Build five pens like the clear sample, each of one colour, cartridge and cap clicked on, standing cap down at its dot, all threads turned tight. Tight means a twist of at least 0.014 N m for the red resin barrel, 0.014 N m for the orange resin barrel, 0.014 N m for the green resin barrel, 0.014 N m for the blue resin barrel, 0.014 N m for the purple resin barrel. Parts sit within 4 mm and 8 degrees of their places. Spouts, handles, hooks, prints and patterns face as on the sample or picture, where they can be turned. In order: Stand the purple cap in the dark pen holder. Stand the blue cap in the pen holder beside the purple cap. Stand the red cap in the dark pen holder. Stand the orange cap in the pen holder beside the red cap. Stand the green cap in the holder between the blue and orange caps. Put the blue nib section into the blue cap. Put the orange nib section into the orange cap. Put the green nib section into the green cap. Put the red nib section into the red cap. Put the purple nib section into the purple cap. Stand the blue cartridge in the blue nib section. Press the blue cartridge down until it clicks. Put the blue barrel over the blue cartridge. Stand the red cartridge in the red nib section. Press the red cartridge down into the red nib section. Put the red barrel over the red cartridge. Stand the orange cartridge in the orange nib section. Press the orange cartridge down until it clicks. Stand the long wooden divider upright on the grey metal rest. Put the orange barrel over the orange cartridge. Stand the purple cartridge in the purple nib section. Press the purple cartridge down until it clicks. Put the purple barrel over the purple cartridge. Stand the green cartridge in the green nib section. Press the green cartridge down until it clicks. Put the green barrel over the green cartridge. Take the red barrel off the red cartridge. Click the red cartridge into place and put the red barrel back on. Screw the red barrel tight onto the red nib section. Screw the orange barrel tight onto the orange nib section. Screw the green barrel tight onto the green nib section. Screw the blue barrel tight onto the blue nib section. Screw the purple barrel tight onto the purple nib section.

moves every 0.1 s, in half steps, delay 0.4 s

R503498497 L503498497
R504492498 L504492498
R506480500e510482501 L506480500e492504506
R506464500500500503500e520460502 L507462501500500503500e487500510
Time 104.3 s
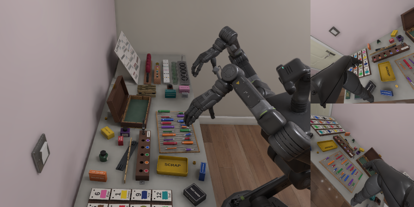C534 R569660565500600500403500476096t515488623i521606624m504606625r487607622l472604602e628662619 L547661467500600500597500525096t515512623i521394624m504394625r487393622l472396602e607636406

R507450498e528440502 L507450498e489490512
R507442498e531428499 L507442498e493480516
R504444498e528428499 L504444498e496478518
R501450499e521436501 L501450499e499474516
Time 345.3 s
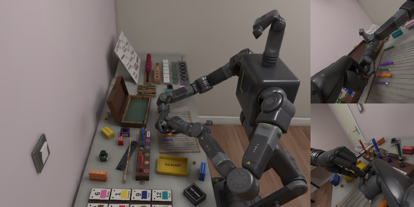C534 R524723517557542430423498436000t518542606i518557607m506545563r490543556l478542551e578703610 L524716515464586536554550433007t515469625i515438626m507457574r490460566l479461560e581689408

Lt500494500i501507500
Lt500494500i501507500
Lt500494500i501507500
Lt500497498i500504498
Lt501493497i501508497m500500498r500500498l500499498
Lt501491496i502509496m500500497r500500497l501500497
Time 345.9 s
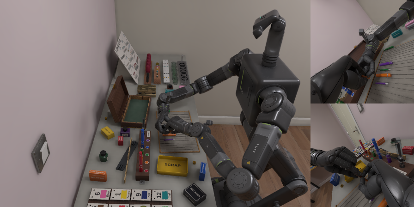C534 R524723517557542430423498436000t518542606i518557607m506545563r490543556l478542551e578703610 L524716515464586536554550433000t515464625i516443626m507457574r490460566l479461560e581689408

Lt501490497m500500497
Lm500500497r500500497l501500497
Lm500500497r500500497
Lm500500497l500500498
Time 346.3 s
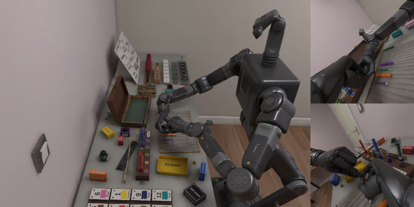C534 R524723517557542430423498436000t518542606i518557608m506545563r490543556l478542551e578703610 L524716515464586536554550433000t515463624i516445626m507457573r490460565l479461559e581689408

Lm500500497r500500497l500500498
hold
Rt501504498i501496498 Lm500500497r500499497l500499498
Rt499500500i500499500
Rt500499500i500501500
Rt500498500i500502500 Lm500499498r499499498l500499499
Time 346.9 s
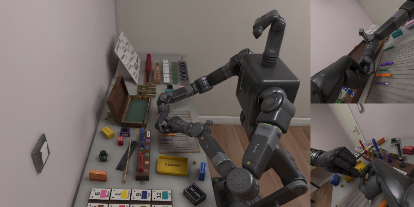C534 R524723517557542430423498436000t518542606i518557608m506545563r490543556l478542551e578703610 L524716515464586536554550433000t515462624i517445625m507457567r490460559l479461554e581689408

Rt500498500i500503500
Rt500497500i500503500
Rt500492501i499505500m500499504r500499502l500499501 Lt502491497m500499499r500498499l500499499
Ri499502500m500498507r500498506l501498505
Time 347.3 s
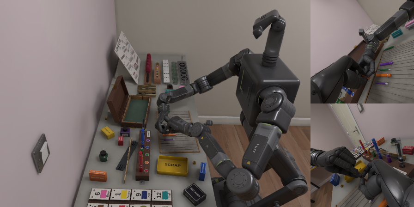C534 R524723517557542430423498436000t518541606i518559608m506545563r490543556l478542551e578703610 L524716515464586536554550433000t515462624i517445625m507456565r490459557l479460552e581689408

Rt500494500m500498508r500499505l500499504
Rm500500506r500499503l500499503
R499496501m500501504r500500502l500500502
R496494507m500500502r500500502
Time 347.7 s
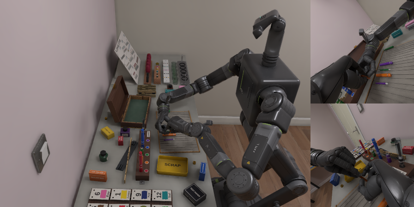C534 R524723517557542430423498436005t518534607i518563608m506544567r490541558l478541553e578703610 L524716515464586536554550433000t515462624i517445625m507455563r490457556l478458551e581689408

R489490514m500500502r500500502l501500502
R481484526r500500502
R481482526r500500502l500500502
Rr500500502l500500502
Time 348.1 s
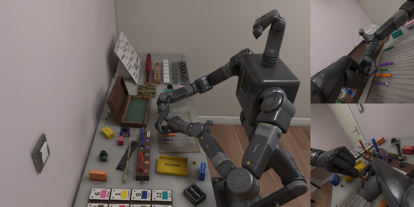C534 R523723517557542430423498436007t518532606i518563608m506543573r490541562l478540556e578702610 L524716515464586536554550433000t515462624i517445626m507455563r490457556l478458551e581689408

R499496504
Rr500499501
hold
L500496497t502490497i501511496
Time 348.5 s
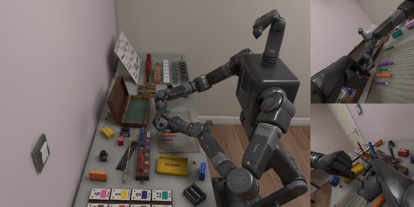C534 R520720521557542430423498436007t518532606i518563608m506543574r490541565l478540559e577701611 L524716515464586536554550433000t515462624i517445626m507455563r490457556l478458551e581689408

L494488489498498496500t502489497i501512496
L482478472494494492500
L459466450488488486500t502489496
L438464432483482481500
L422462420480478475500t501490496i502511496
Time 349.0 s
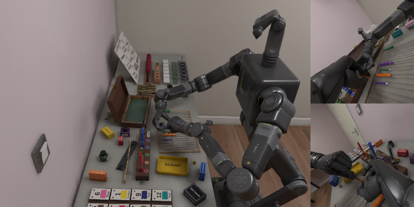C534 R520720521557542430423498436007t518532606i518563608m506543574r490540566l478540559e577701611 L524715515465587536555550433000t516462624i516445625m507455563r490457556l478458551e581688407

L416466417478478474500t500494498i501507497
L412468416477478472500t500496499i501506498m500501501r500500501l501501501
L412474416477478472500t500495499m500501502r500501502l501501502e461440509
L415480418478478474500t500493498i501507498e461450518
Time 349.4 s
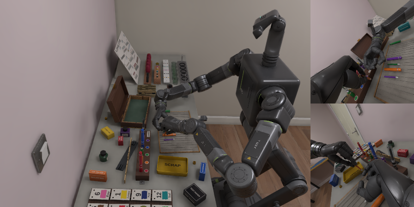C534 R520720521557542430423498436007t518532606i518563608m506543574r490540566l478540559e577701611 L513709502473593523567536435000t516462624i516445626m507455563r490457556l478458551e575676403

L418488424480478475500t501492497i502509497
L438500443483482481500t501491497i502510496m500500499r500499499l500500499
L460510461488488486500t501490497i502511496l500499499
L483510481t501489497i501512496
